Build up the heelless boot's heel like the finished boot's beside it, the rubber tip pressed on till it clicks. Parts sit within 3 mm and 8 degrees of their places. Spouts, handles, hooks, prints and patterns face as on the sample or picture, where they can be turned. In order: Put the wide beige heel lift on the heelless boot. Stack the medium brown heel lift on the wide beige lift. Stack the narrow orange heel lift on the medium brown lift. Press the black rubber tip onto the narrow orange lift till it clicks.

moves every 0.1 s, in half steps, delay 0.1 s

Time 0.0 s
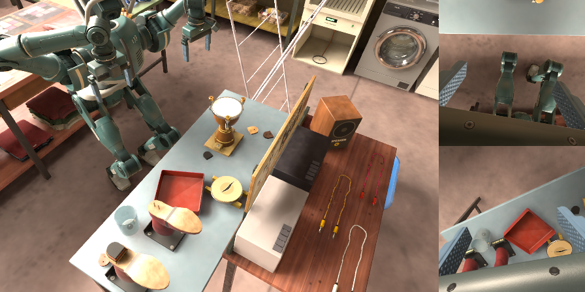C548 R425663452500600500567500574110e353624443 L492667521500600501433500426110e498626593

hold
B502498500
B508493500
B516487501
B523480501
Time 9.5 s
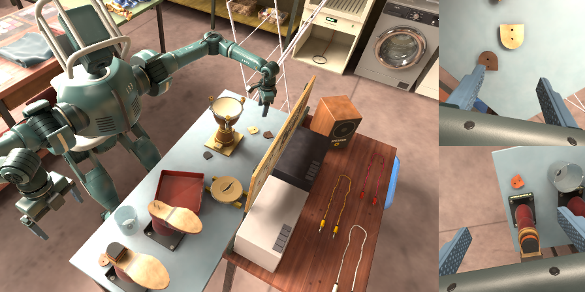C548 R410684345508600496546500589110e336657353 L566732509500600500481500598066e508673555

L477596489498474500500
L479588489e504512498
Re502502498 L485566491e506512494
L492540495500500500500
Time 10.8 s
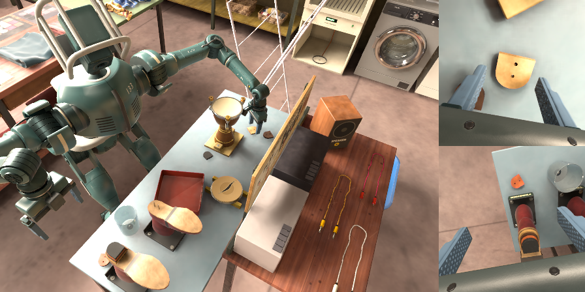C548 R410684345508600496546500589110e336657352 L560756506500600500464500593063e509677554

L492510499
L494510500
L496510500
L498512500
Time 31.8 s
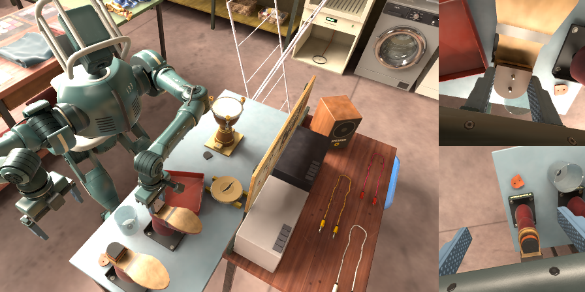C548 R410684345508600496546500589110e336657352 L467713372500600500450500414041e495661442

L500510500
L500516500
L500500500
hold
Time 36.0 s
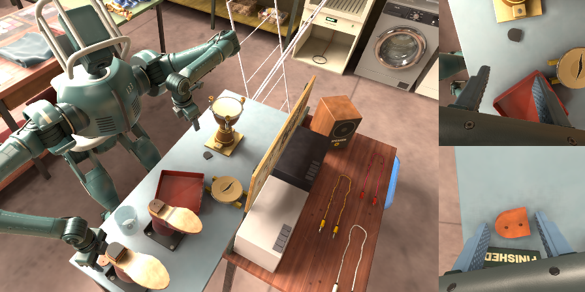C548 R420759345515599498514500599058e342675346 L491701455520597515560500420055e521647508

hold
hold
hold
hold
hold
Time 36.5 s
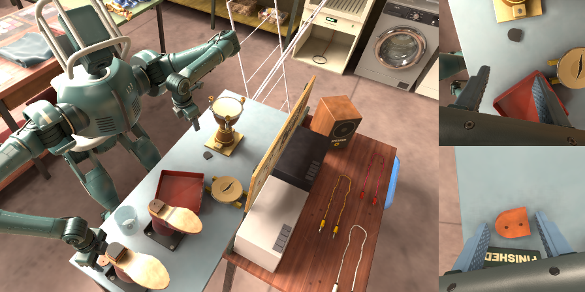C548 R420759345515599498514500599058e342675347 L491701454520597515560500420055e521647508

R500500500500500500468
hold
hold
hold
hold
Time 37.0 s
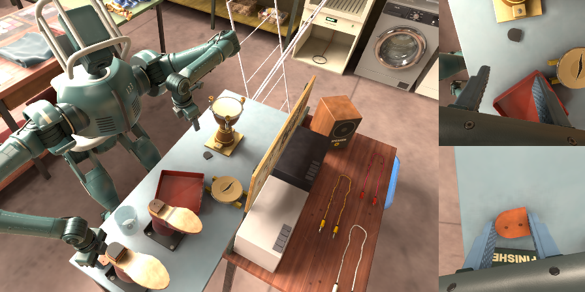C548 R420759345515599498514500599040e342675347 L491701454520597515560500420055e521647508

hold
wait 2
R498480500
R494456502500504500500e475506510
R492422503500514500500e465502518
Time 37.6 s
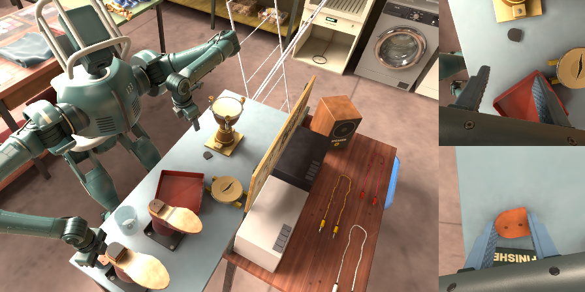C548 R419758345515599497514500599039e341675347 L491701454520597515560500420055e521647508

R490396505502530500500e467494518
R501378510502560500500
R511378515500586500500
R532384522500600502500
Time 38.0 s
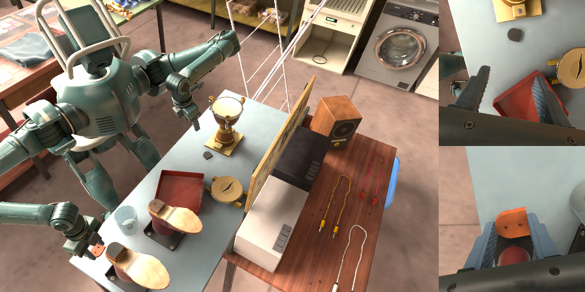C548 R418737346515599495536500593039e335674350 L491701454520597515560500420055e521647508

R550394529500604502500e582438469
R573414537500604500500
R589434546500604500500
R602454551502604500500
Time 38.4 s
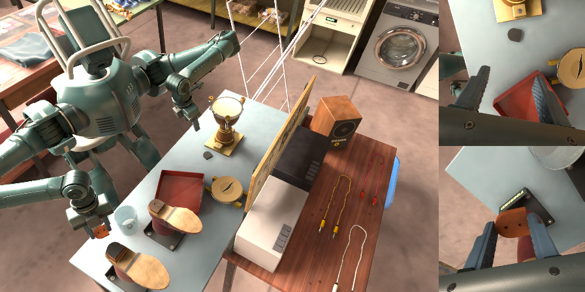C548 R428715352506599486590501544039e350663345 L491701455520597515560500420055e521647508

R606466553500604498500e647430506
R604474551500594498500e634436521
R595476546500580498500e618452530
R570484535500550498500
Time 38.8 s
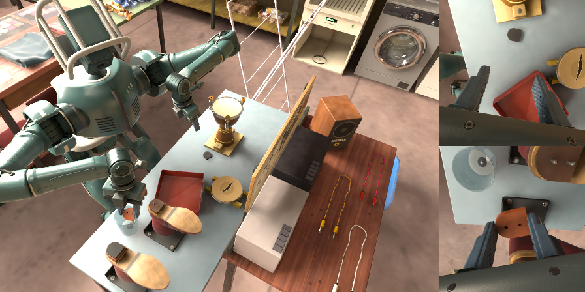C548 R449707363495599485596501473039e381648345 L491701454520597515560500420055e521647508

R546488523500522498500
R521494509500506498500
hold
hold
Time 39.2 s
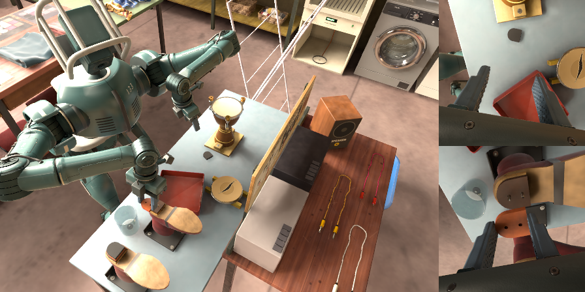C548 R460704369492599487587500451039e394645349 L491701455520597515560500420055e521647508

hold
R506502506
R513502511
R519504517
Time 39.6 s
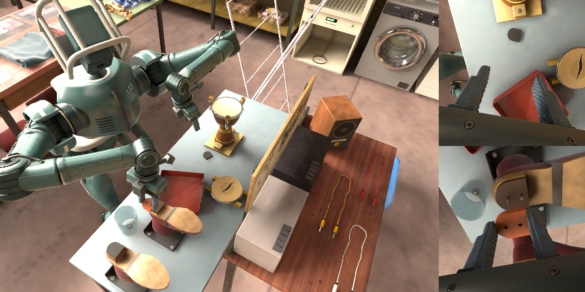C548 R461705369493599487587500452039e394645349 L491701454520597515560500420055e521647508

R523508521
R517512515500500502500
R508512505
R502508500
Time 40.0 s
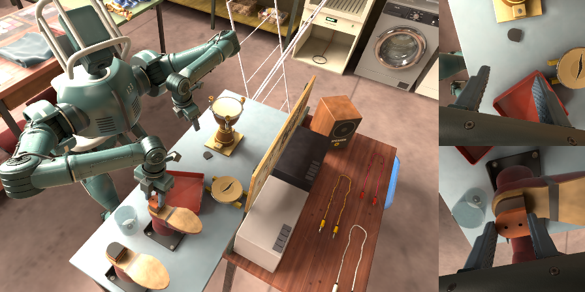C548 R464706372492599487587501452039e399645351 L491701455520597515560500420055e521647508

hold
hold
R498500500
R498502500
R498506500
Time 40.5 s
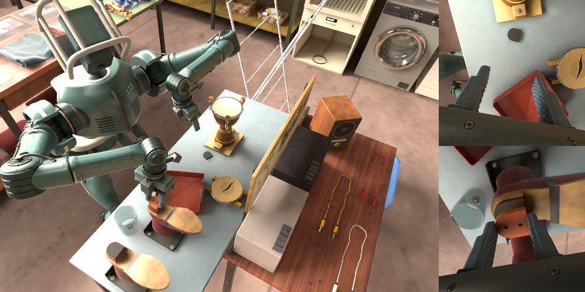C548 R464707372492599487587501452039e400645351 L491701454520597515560500420055e521647508

R498510500
R500512500
R500512500
R500512500
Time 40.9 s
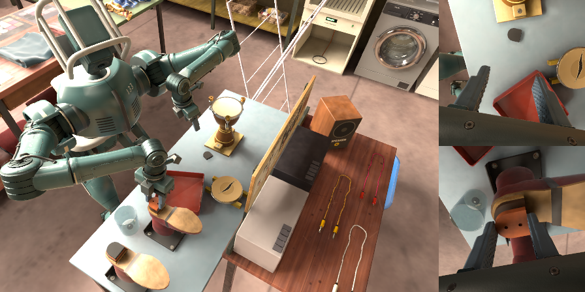C548 R464709372492599487587500451039e400646351 L491701455520597515560500420055e521647508

R498512500
R498512502
R498512502
R498512502
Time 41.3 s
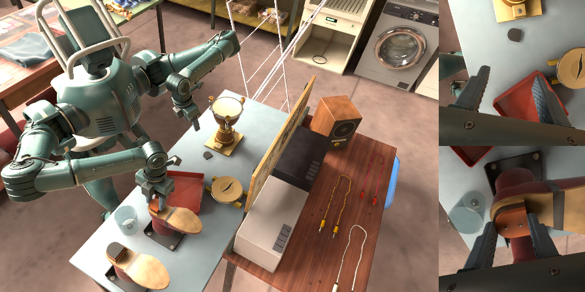C548 R464711372492599486587500451039e400647350 L491701454520597515560500420055e521647508

R498514500
R500500500500500500500
hold
hold
hold
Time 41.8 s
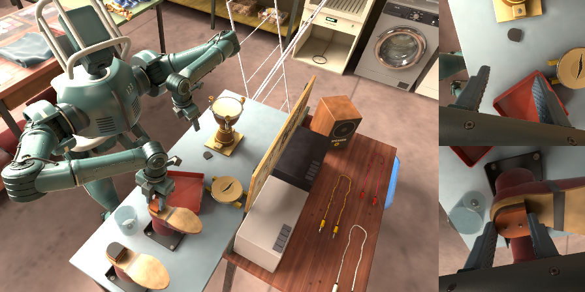C548 R464711372492599486587500451039e400647350 L491701454519597515560500420055e521647508

hold
hold
R498500500500500500516
hold
hold
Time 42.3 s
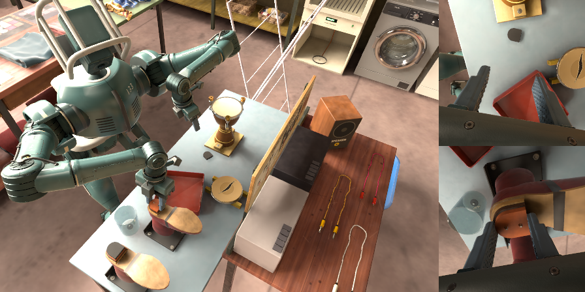C548 R464711372492599486587500451044e400647350 L491701454520597515560500420055e521647508

hold
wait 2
R500498500 L500498500
R500490502e502490500 L500490500e500490500
R500476502e502476500 L500476500e500476500
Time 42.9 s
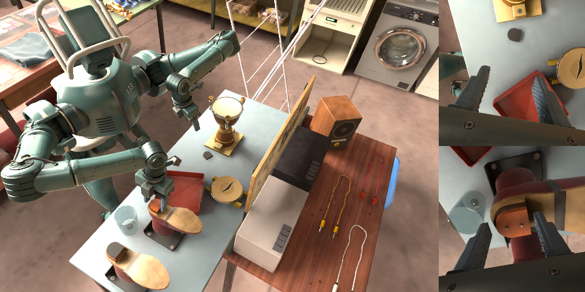C548 R464711372492599486587500451055e400647350 L491701455520597515560500420055e521647508

R500464500e500462500 L500462500e500462500
R500454500e500456500 L500454500e500456500
R500444500e498452502 L500444500e498452502
R500450500e500456502 L500452500e498456500
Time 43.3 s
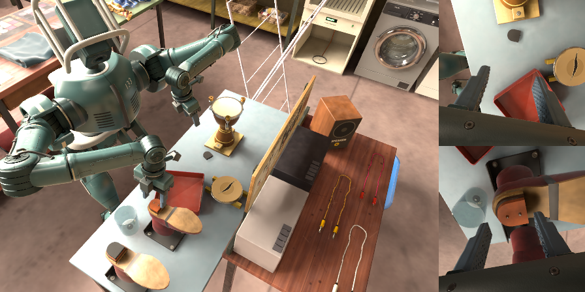C548 R464704373492599486587500451055e400640350 L491693454520597515560500420055e521640509

R500458500e500460500 L500460500e500460500
R500462500e502460500 L500462500e500460500
R500460500e500458500 L500458500e500458500
R500458500e500458500 L500458500e500458500
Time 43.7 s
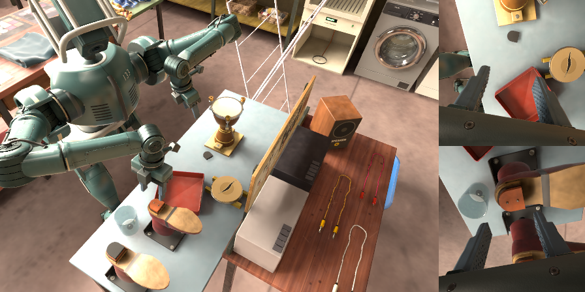C548 R464694373492599486587500451055e400631350 L491684455520597515560500420055e521631509

R500460500e500460500 L500460500e500458500
R500460500e500460500 L500460500e500460500
R500460500e500460500 L500460500e500460500
R500460500e500460500 L500460500e500460500
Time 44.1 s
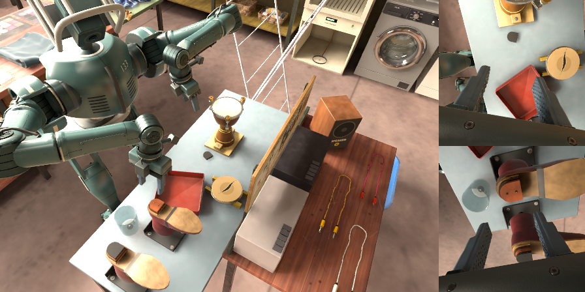C548 R464685373492599486587500451055e400622350 L491675455520597515560500420055e521622509

R500462500e500460500 L500462500e500460500
R500468500e502464500 L500468500e502464498
R500480500e502472498 L500480500e504472498
hold
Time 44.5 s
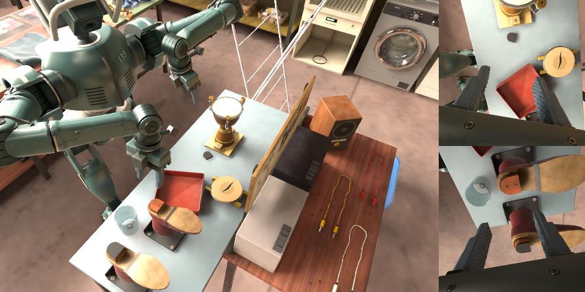C548 R464677373492599486587500451055e400614350 L491667455520597515560500420055e521614509

hold
R500500500
hold
hold
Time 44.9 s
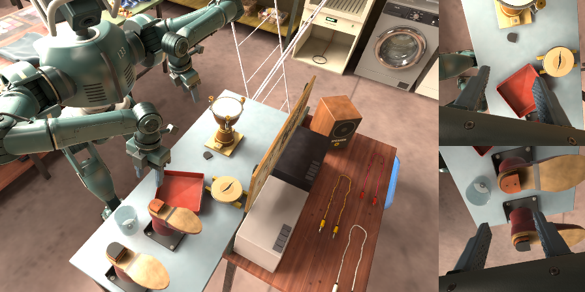C548 R464677373492599486587500451055e400613350 L491666455520597515560500420055e522612508

R482500493 L502520502500500500504
R459500485502498500500 L508546505
R428502473504492500500 L515580509
R403504464504486498500 L519608511e516552507
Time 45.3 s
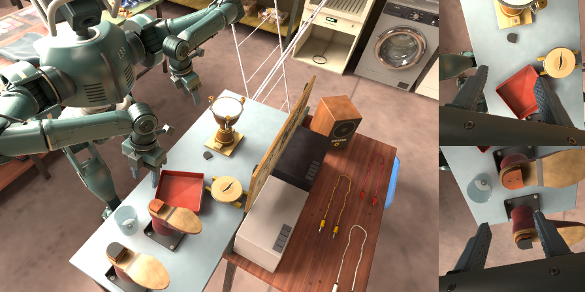C548 R460677371492599487588500452055e396613349 L492671455520597515560500420059e522614509

R389504459504484498500 L519624513e516560507
R385504459506482498500 L519628513e514564503
R385504459506482500500 L521628515498498500500e510566505
R385504459506482500500 L521630515e508566503
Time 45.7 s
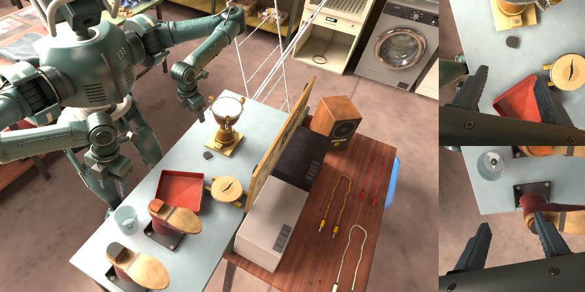C548 R439678363496599489593500462055e370618343 L496695457519597515560501420059e526627510

R389504459506484500500 L521628515e506566504
R397504463504486500500 L521628513e504564496
R424504473502490502500 L523626513e500562494
R451502483 L523626513e499558492
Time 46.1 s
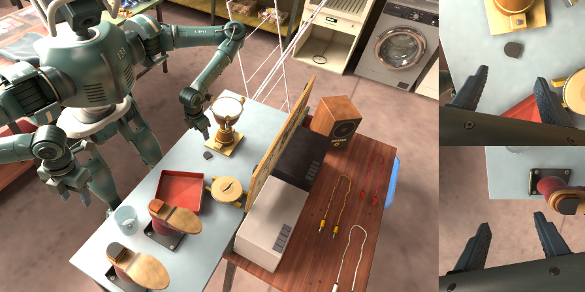C548 R416679355499600493596499473055e342630348 L500723461519597515561500421059e527641510

R477500489 L523622515e495560492
L519612515e490572505
L515582511
L511552507
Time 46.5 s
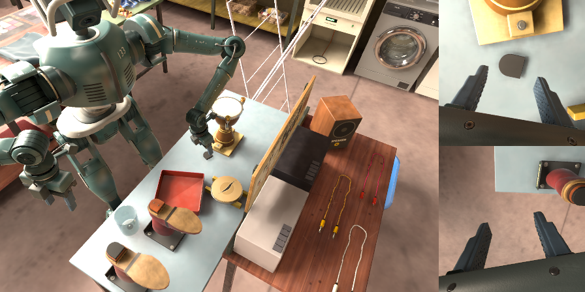C548 R409679352498600493597500475055e336633350 L505749464519597515561500421059e526655509

L504522502
L500508502
hold
hold
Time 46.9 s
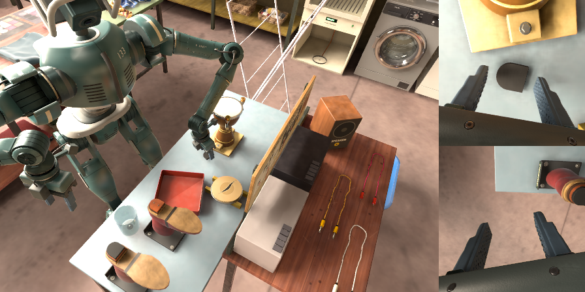C548 R409679352498600493597501475055e336633350 L506756465519597515561500421059e526659509

L500498500500498500497
L500502500
L500508500
L500512500
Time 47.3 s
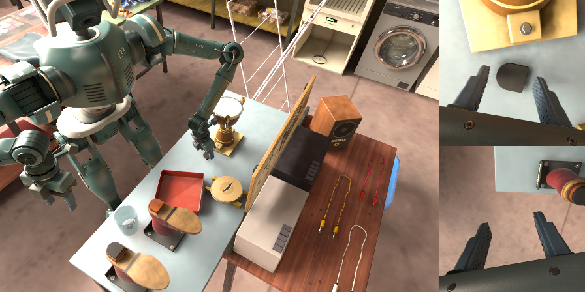C548 R409679352498600493597501475055e336633350 L506756465519597515562500421056e526659509

L500512500
L500512500
L500512500
L500512500
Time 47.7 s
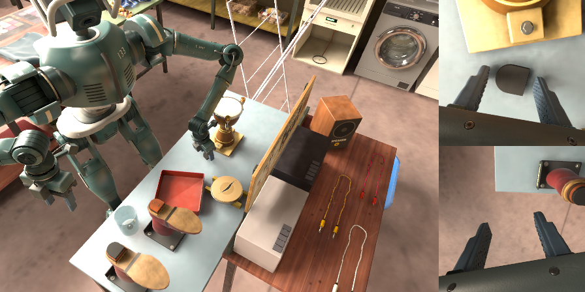C548 R409679352498600493597501475055e336633350 L506759465519597515562500421056e525660508

L500500500
hold
hold
hold
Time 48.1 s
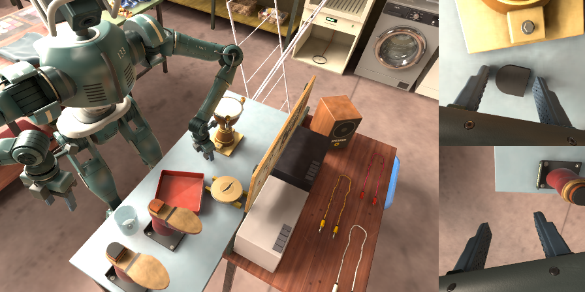C548 R409679352498600493597501475055e336633350 L506759465519597515562500421056e525661508

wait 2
L500498500
L500496500498502500469
L500496500
L500498500
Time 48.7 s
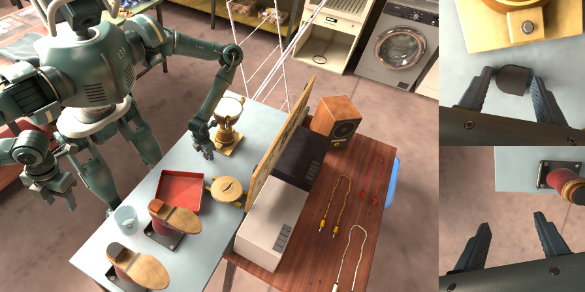C548 R409679352498600493597501475055e336633350 L506759465519597514561500421046e525660509

hold
hold
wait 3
L496478496
L489454489
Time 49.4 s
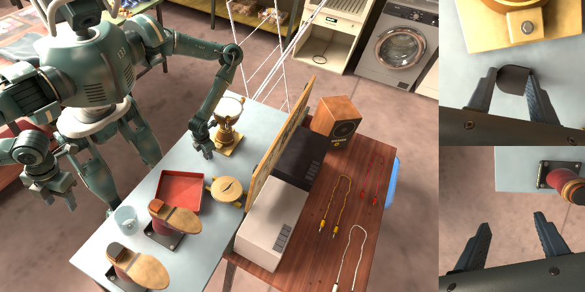C548 R409679352498600493597501475055e336633350 L506758465519597514561499421038e525660509

L478424469500498500500
L468406446500496500500
L461404422502490500500
L456416407502484500500e500476404
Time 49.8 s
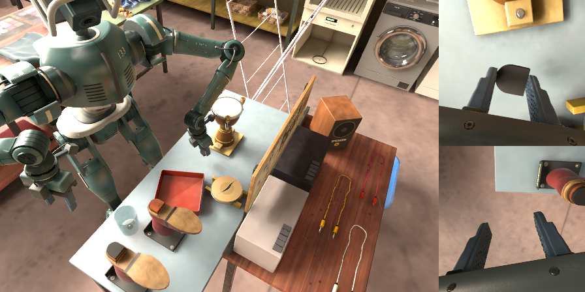C548 R409679352498600493597501475055e336633350 L502744458519597514562499421038e526655506

L453428395500482500500e491480390
L453436389500482500500e483480389
L452444385500482502500
L452448381500482500500
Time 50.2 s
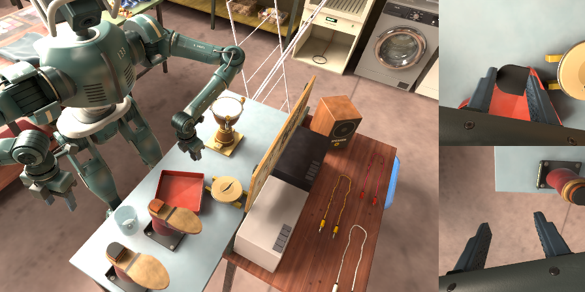C548 R409679352498600493597501475055e336633350 L492728437518597517571499430038e525651485

L452450381500482500500
L452448383498484500500
L454448383498484500500
L454450383498484500500
